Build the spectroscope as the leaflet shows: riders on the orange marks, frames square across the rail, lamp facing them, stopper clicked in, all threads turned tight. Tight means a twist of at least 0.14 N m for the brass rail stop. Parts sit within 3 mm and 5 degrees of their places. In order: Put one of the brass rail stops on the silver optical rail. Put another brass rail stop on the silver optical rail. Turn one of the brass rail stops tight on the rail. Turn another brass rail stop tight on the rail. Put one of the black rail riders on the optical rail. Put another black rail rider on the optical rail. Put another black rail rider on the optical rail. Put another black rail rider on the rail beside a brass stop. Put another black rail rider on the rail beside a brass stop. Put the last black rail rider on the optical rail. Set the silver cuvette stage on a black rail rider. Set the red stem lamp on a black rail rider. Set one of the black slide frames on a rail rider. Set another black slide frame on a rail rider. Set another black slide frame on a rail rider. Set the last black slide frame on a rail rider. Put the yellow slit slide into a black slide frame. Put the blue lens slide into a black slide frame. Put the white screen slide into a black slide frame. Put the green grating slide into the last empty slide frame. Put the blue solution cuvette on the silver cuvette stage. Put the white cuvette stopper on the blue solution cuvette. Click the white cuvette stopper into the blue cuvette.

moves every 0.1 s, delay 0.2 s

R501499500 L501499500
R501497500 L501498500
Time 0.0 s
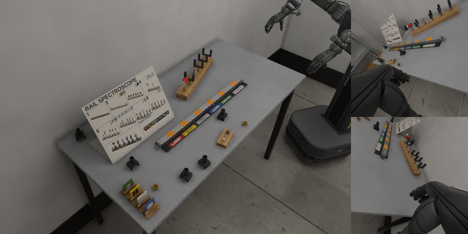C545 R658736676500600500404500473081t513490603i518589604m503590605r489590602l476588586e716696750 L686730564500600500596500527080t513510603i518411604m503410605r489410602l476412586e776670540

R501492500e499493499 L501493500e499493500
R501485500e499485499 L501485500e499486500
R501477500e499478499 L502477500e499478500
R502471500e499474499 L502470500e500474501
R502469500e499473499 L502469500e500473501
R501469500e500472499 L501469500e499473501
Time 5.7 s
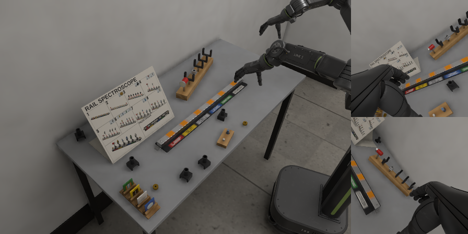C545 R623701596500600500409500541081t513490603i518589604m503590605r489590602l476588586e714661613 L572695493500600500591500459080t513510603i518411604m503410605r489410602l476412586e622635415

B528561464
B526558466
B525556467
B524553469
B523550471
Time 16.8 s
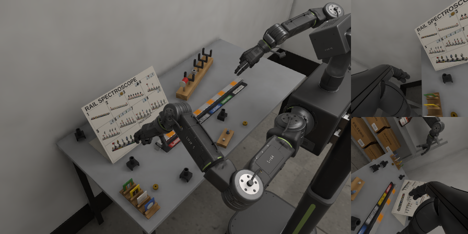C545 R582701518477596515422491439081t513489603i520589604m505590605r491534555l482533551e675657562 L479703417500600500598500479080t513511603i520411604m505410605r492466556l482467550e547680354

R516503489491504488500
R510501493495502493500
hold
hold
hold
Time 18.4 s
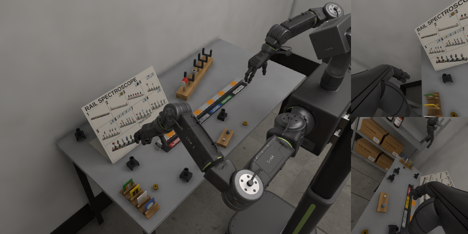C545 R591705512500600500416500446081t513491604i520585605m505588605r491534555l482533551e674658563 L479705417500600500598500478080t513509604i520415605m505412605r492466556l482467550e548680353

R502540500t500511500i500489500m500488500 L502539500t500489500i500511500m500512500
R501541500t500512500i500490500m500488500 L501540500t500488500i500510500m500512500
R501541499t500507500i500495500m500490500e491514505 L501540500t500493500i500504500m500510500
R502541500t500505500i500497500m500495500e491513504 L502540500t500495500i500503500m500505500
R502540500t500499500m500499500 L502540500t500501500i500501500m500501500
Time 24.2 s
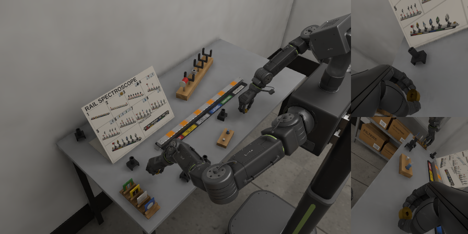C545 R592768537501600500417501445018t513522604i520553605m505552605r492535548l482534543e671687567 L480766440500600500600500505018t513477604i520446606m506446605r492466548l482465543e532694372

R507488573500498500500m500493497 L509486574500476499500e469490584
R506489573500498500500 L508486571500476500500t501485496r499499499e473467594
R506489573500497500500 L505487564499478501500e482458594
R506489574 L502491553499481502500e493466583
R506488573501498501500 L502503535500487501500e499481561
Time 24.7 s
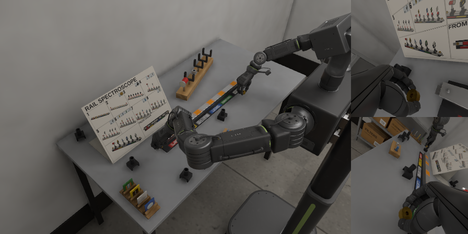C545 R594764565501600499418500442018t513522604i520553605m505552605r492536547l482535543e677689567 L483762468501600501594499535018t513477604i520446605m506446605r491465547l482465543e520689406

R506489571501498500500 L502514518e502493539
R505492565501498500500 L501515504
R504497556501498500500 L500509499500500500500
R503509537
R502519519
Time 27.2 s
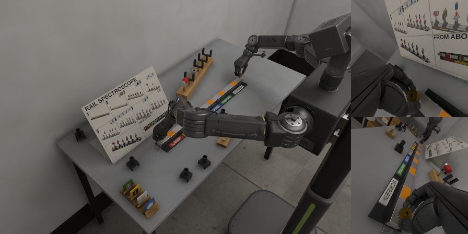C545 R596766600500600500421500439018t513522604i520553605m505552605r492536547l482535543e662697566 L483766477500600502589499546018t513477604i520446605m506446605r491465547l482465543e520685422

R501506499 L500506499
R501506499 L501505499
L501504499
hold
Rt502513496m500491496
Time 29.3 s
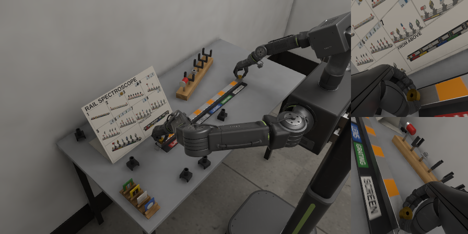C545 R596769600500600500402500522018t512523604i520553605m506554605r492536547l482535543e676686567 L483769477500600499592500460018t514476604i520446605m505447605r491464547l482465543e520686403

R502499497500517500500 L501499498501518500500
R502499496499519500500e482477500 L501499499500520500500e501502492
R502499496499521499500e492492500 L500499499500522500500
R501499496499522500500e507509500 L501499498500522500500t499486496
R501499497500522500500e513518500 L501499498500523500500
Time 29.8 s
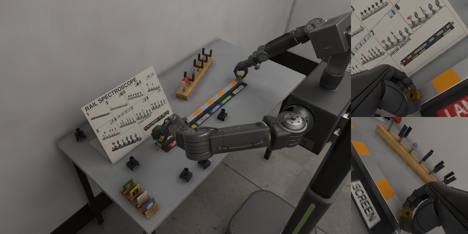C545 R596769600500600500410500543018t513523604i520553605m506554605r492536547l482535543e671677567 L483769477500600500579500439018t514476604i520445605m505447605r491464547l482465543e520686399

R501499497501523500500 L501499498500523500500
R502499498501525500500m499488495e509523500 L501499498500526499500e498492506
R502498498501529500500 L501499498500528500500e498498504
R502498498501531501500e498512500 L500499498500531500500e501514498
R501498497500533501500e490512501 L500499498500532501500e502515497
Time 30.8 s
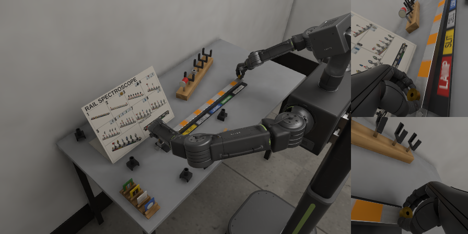C545 R596769600499600500491500600018t515523604i520554605m506554605r492536547l482535543e668689567 L482769477499600498485498401017t514475604i521444606m505446605r491464547l482465543e521696400

R500499496501544499500t498510497e454492495 L502499498501546498500
Re472495496 L502499498501524499500
R500498496501508499500
hold
hold
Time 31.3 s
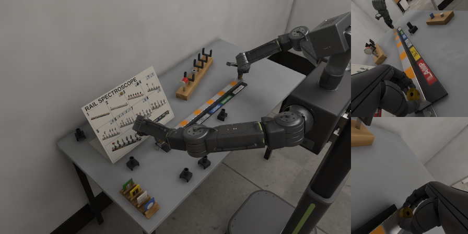C545 R596769600500600501538499593018t514524604i520554605m506555605r492536547l482535543e653687566 L482769477500600501439500421017t513475604i520444606m505446605r491464547l482465543e521701416

R500498498
hold
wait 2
Lt501488497i498512497m501508497
R501498498
hold
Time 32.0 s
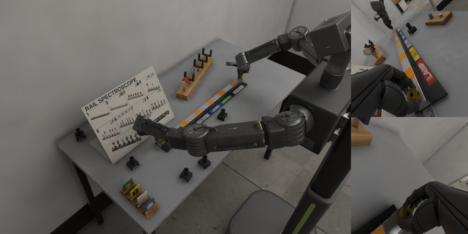C545 R596769600501600500539499592018t514523604i520553605m506554605r492536547l482535543e653687566 L482769477500600500439500421017t512475604i520444606m505446605r491464547l482465543e521701416

hold
Rt498511497i499495498
R500499497t499508498i500497499m499492497 Lt501492498i498507498m500505499
R500499496500498500500t500502500i500499500m500498500 L501500497499498500500t500498500i500502500m500501500
R500499495500495500500t500499500i500501500m500501500 L501500497499495500500t500501500i500499500m500499500
R500499496500490500500t500498500i499501500m500501500 L501500497500490499500t500501500i500499500
R500499497500480500500t500497500i499501500m500501499 L501500497500481500500t500502500i500498500m500498500
R501499498500462500500t500497500i499501499m500501499 L501500497500462500500t500503500i500498500m500498500
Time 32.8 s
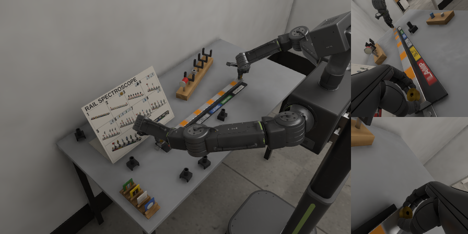C545 R596769599501600500534499594022t514522604i520556606m505557606r492536547l482535543e654687566 L482769477500600500443500418021t512477605i521442606m506444606r491464547l482465543e521701415

R501499498499448500500t500497500i500502499m500502499 L502500497500446500500t500505500i499496499m500495499r500500501l500500501e499484453
R502499498500445500500m500502500e544499502 L503498498501442500500r500503503l501503503
R502499498500448501500t500499500i500502500 L504498499501446500500r500501504l500501503
R502499499500453501500i500501500 L503498500502451500500i500501500m500499500r500501503l500502505
R501500500500456501500m501500499e526501498 L503499501502455500500m500501500r500499504e498477495
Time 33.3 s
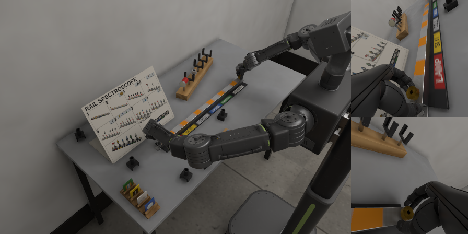C545 R596769599501600500470500595029t514518604i520559605m505560605r492536547l482535543e668686567 L482769476500600498507498400031t512481605i520438605m506439605r491466550l482467545e521693399

R501499500500459501500i500499500 L503499501502459500500l501501503
R501499500500461501500m500499500 L503499501502461499500
R501498500500463501500 L502498500501462500500r500500502l501500501
R502499500500465501500i500502500m499500500r500499502l500500501 L501498500501463501500l500500501
R501499501500467501500m500501500e495495501 L500498500501465501500
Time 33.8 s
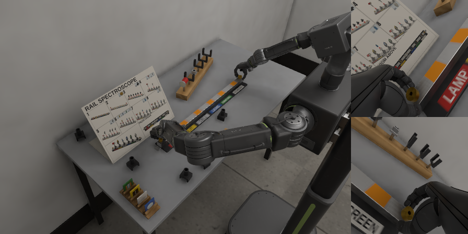C545 R596769599501600500421501561028t514518604i520558605m506560605r492536547l482535543e676684567 L483769476501600499563499422030t512482605i520439605m506440605r492465554l482467549e521688397

R500498502501468501500 L500498501501466501500r500501501
R500498501501467500500t499500500r500500502l500500501e508529498 L500499500500465501500
R501499500500460500500r500499504l501498503 L501500500500458500500e497506524
R502499500500451500500l500499503 L501499500500449500500
R501499499499441501500t499500500r500500504 L501500500500440500500e497506546
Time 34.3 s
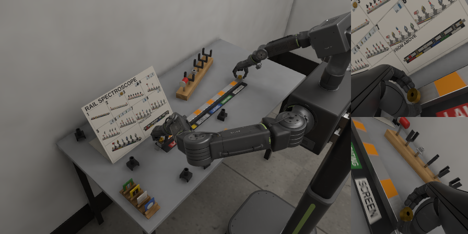C545 R597769599502600501401502516030t514518604i520560605m506561605r492534551l482534545e677689567 L483769476501600500594500465030t512482605i520439605m506440605r492466555l482467550e520691401

R500499499499435502500r500500502l501499503 L501501500499434500500e498497561
R499499498499446502500r500500502 L501500501499445500500e500491557
R499498497499466501500l501499502 L501498500499466501500
R500498497500486500500l500500501 L501497499
Rl500500501
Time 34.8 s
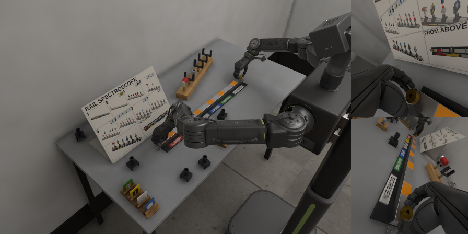C545 R596769600499600499420499441030t513518604i520560605m506561605r492534555l483533549e663700566 L483769477500600501590500544030t512482605i520439605m506440605r492466556l482467550e520690420

hold
hold
hold
hold
L500500500
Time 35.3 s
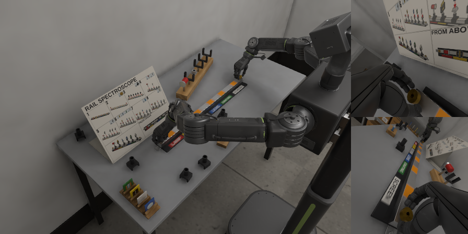C545 R596769599500600500420500440030t513518604i520560605m506561605r492534555l482533550e661700565 L483769477500600500589500546030t512482605i520439605m506440605r492466556l482467550e520690421

R501499499
hold
hold
Lt500499500i500501500
R500499499500501500500t500504500i500496500m500495500 L501499499t500495500i500505500m500504500e500498505
R500499500500502500500 L502499499500501500500i500505500e500495505
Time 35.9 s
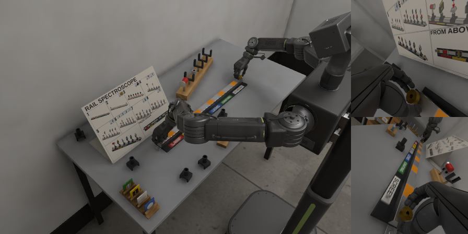C545 R596769600500600500420500440030t513518604i520560605m506561605r492534555l482533550e661700565 L483769477500600500589500546030t512482605i520439605m506440605r492466555l482467550e520690421

Rt500504500m500495500 L502499499500502500500t500495500i500506500m500505500e500493505
R501499499500503500500t500504500i500496500m500495500 L501499499499504500500t500495500i500506500m500505500e500495505
R501499498500506500500m500495500 L501499499500506500500t500501500i500502500m500505500e500494499
R501499498500512500500t500499500i500498500m499500500 L501499499500512499500t500496499i499502499m500501499
R501499499501530500500t500505499m499498499 L501499499500531499500t501490497i499505498m500503498r500500498l500499498
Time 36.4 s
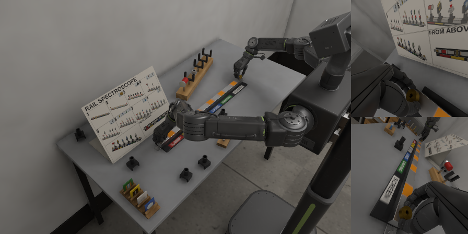C545 R596769600500600500418500443020t513522605i520556605m506554606r492534555l482533550e662700566 L483769477500600500591500542020t513478605i521445606m506445606r492466556l482467550e520688422

R502499499501548500500t501512497i500497499m499496498r500500498l500500498 L501499499500550500500t501484495i499508497m499505497l501500498
R502498499501555500500t502516495i499495498m500493497 L501498498500557501500r500500497l501500498
R501498497500552502500t503514496i499493498r500500497e528477501 L501498498501554501500t501485495i499508498m500506498l501500498
R500498497500547502500i499491498m500492497l501500498 L500498498501549500500t501486496r500500498
R499498497500542502500i499491498r500500498e497463503 L500498498501544500500t500486496r500500498l500500498e503503470
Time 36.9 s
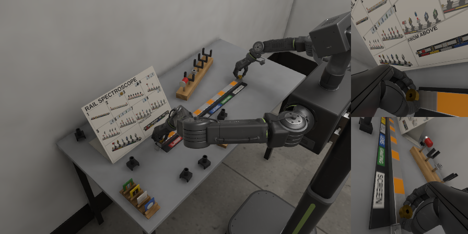C545 R597769600502600501400502499018t512525604i520556605m505554605r492534553l482533548e676694566 L483769477500600499598500482018t513476604i521445605m505445605r492466553l483467548e519685409

R499497496500538502500r500500498l501500498 L500498498501539500500r500500498l500500498
R500497496500534501500r500500498l500500498 L500499498501536500500
R500498496500533501500e495494501 L500499498500535500500r500500498l500499498
R499498497500533501500t506514496r500500498l500500498 L501499498500534500500
R499497497501533501500 L500499498500533500500e499491507
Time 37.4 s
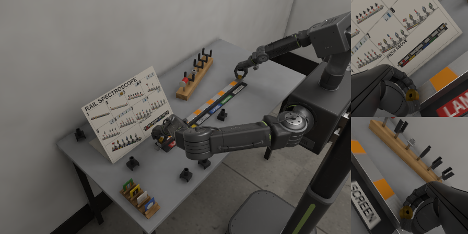C545 R597769600501600499415501553017t510524604i520555605m505554605r492534550l483533545e676683567 L483769477500600499571499430018t513476604i521446605m505445605r492466550l482467545e520685400

R499497498501532501500 L500499498501532500500r500499498l500499499e500503502
R499497498501532500500t507514496r499501499l500501499 L499498499501532500500
R498497497501533500500 L499498499501534500500e503535492
R498497497501542500500 L499498499500543500500e505545497
R497498498500551500500 L499499498501553500500
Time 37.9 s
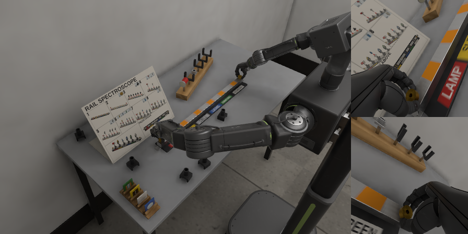C545 R597769600500600500449500586018t512524604i520555605m505553605r492534548l482533543e674687567 L483769477500600498531498405018t513476604i521446605m505445605r492466548l482465543e521687399

R497498498500560500500r500501499l500501500 L499499497501563499500r500499499
R497498498500565499500e443502496 L500499498502569499500
R497498498501553499500e447497495 L501499499502556499500
R497497498501532499500 L501498499501533499500
L501498499500513499500t498487496i498510497r499499500
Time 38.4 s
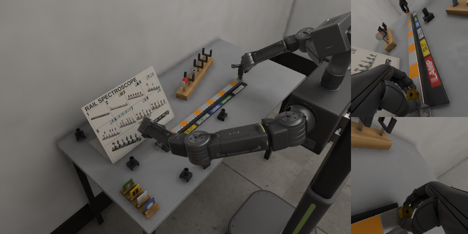C545 R597770599500600499527501596017t513524604i520555605m505553605r491535547l482534543e657689567 L483769477499600500449499414018t514475604i521445606m505445605r492465547l482465543e521701412

hold
hold
Lt497490497i498508498m500505498
R500499499 Lt497492497i498507498
hold
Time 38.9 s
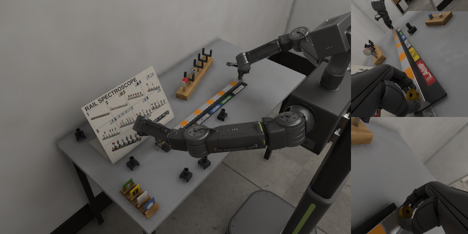C545 R597769599500600500538500592018t512524604i520556605m505554605r491535547l482535543e653688566 L483769477500600500439500420018t513475604i521445606m505445605r491464547l482465543e522702417

Lt498491497
Ri498491497r500501499
R500499499
hold
hold
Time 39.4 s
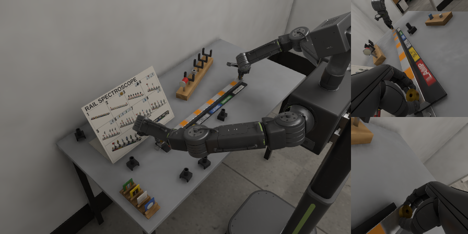C545 R597770599500600500538500592017t513524604i520556605m505553605r492536547l482535543e654688566 L483769477500600500439500420018t513476604i520445606m505444605r491464547l482465543e522702417

hold
R498498499500498500500t503512497i499492498m500495498 L500499499500498500500t499492498i499506498m500504498
R497497500500496500500t501505499i500497499m500498499 L500499499500496500500t500497499i499503499m500502499
R497497500500491500500t500499500i500501500m500501500 L500499499500491500500t500501500i500499500m500499500
R497497500501484500500i500501500m500501500 L500499498500484500500t500501500i500499500
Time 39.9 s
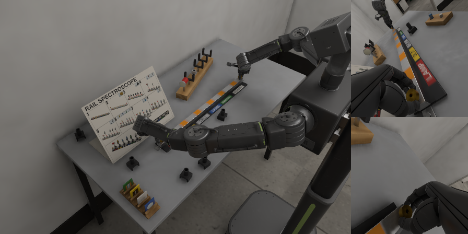C545 R597770599500600500536500593018t514524604i520556605m505553605r492536547l482535543e654688566 L483769477500600500441500419019t513476604i520445605m505444605r491464547l482465543e522702416

R498498500501466500500t500498500i500501500m500501500 L500499498500465501500t500501500i500498500m500498500
R499498499500450500500t500498500i500502500m500501500 L501500498500448501500t500502500i500498500m500497500e500485450
R502499498500444500500t500496500i500503500m500502499 L503499498500442500500t500504500i500497500m500496500
R503498498500446500500 L504498498501444500500m500498500
R503499499501450501500t500498500 L504498499502449500500t500502500i499498500
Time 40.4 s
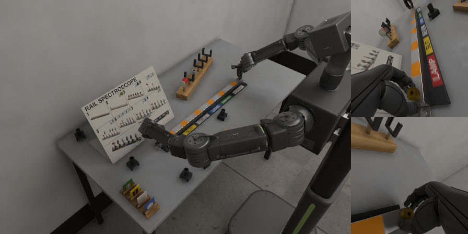C545 R596769599501600500487500599025t513521604i520559605m505557606r492536547l482535543e664686567 L482770476499600498489498401026t513479604i521440606m505441605r491464547l482465543e521698401

R501499500500454501500e526501499 L503499500502453500500i500499500
R501500500500456501500 L503499501502455500500r500500502l500501503
R501499500500457500500e511497499 L503499501501456500500t500501500r500500503
R502499500500459500500 L501498501501458501500i499501499r501503504l501502503
R501498501500463501500 L500498500501461501500m500499500r500502505l501501503
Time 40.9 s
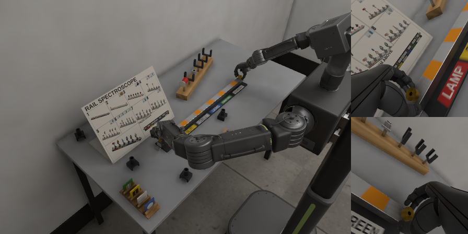C545 R596769599501600500423501563028t513519604i520560605m505558605r492536547l482535543e675685567 L483769476501600498561498421029t513481604i521439606m505440605r491464549l481466546e521690396

R501498502500467501500e499503500 L499498500501464501500r500500503l501501503e500507506
R500498502501468501500m500499500 L500499500501465501500r500500503l500500502
R500499501501463500500m500501500r500500501l500500501e508537497 L500499500500461501500
R501499500500454500500m501502500r500497503l500499503 L501500500500453500500l500500501
R502499500499445501500r500498505 L501499501500444500500r500500501
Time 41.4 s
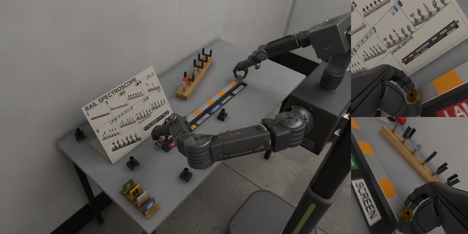C545 R596769600502600501403501523028t513519604i520560605m505558605r492536547l482535543e676688567 L483769477500600500591499459030t513482604i520440605m505439605r492466554l482467549e521693399

R501499499499437502500r500499503l501499505 L502501501500436500500r500500501e497503555
R500499498499437502500t499499500r500500502 L501501500499436500500e498490563
R499499497499455502500r500500502l500499503 L500499500499454501500
L500497499499475501500e501490528
Rr500500502l500500501
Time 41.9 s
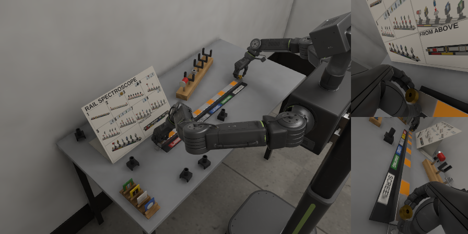C545 R596770600500600500417500444029t513518604i520560605m506560605r492534552l482533549e663701566 L483770477501600501592499540030t513482604i520440605m505439605r492466555l482467550e520693418

R501497498501498499500r500500502
hold
R500499499r500500502
Rr500500501 Li500499500
R501499499500501500500t500504500i500495500m500496500 L500500499499501500500t500496500i500503500m500505500
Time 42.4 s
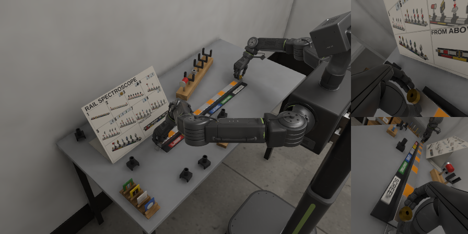C545 R596769600500600500421500439030t512518604i520560605m506560605r492534555l482533550e660701565 L483769477500600500588500547030t513482604i520440605m505439605r492466555l482467550e520692421

R502499499500502500500 L500500499499502500500e500497504
R502499499500503500500t500504500i500495500m500496500 L500499499500503500500t500496500m500505500e499496505
R501499499501503500500t500504500i500495500m500496500 L501499499500503500500t500497500i500503500m500505500
R500499499501505500500i500499500m500496501 L501499499500505500500t500502500i500503500m500505500
R500499498500507500500t500499500i500498499m500501500 L501499499500508500500i500503501m500499500
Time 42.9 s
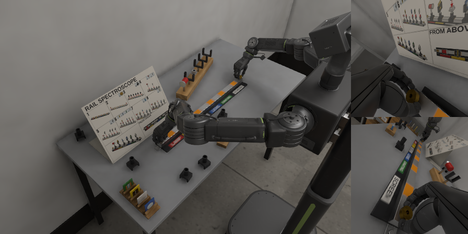C545 R596769600500600500419500441021t513522604i520556606m506556605r492534555l482533550e662701565 L483769477500600500590500544022t513478604i519443605m505444605r492466555l482467550e520691421

R501499499500522500500t500506499i500496499m500499499r500500499 L501499499500523500500i500503500m500499499
R501499499500542500500t501512497i499493498m499496498r500500498l500500498e536487502 L500499499500543500500t500499500i500499500m500502499
R502499499501555500500t502516496i499492498m499494498r500500497l501500498 L501499498500556500500t500493499i500502499m500506499
R502498497500555501500t502514496 L502499498500557500500t501487497i500504498m499508498r500500498l501500498
R501498497500550502500t502514496i498490497m500495498r500500498l501501498e518473502 L502499498501552500500t501485496i499506498m499508497
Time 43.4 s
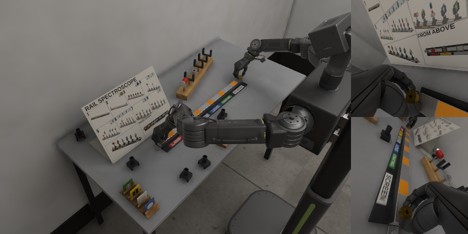C545 R596769600502600501403502478018t512524604i521555605m505554605r492534554l482533548e673697566 L483769477500600499600500505021t513479604i520445605m506446605r492466555l482467550e519689412

R499499497500545502500t503513496i498489497m500494498r500500498e502465503 L501500499501547500500m500508497r500500497e502493474
R500498497500540502500r500500498l500500498 L500499499501542500500i499507499m500509497l501500498
R500498497500537501500t504514496i498490497r500500498l500500498e490475503 L500499499501539500500r500500498
R500499497500535501500 L501500498500537499500t500488497r500500498l500500498
R500498498500534501500t506514496r500500498l500500498 L502500498500536499500t499487497m500508497r500500498l500500498
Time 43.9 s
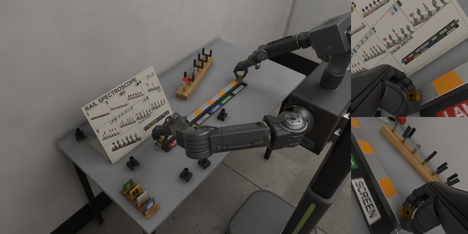C545 R597769600501600500409501542017t510524604i520554605m504554605r492534551l482533546e676685567 L483769477500600499580500440018t514477604i520446605m505447605r492466552l483467547e520685401

R500498498501533501500 L501500498500534500500e499491506
R500498498501532501500 L500499498501532501500r500500498l500499498e499500502
R500498498501532500500r500501499l500501499 L500499499501532501500
R499498498501532500500 L500500499501532500500e503532491
R499498498501540499500 L500500498500541500500r500499499l500499499e504545495
